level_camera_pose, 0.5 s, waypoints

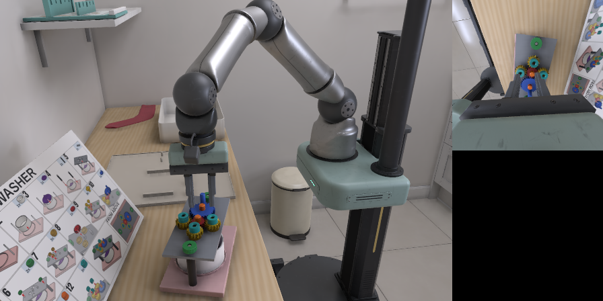R -61 392 602, 0 100 0, -100 0 -6, 30. Base. Camera 1372, -1 42 91, 100 3 0
R485598400500600500400500494030 B500500500

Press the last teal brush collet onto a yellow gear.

R496586413500600500400500494030
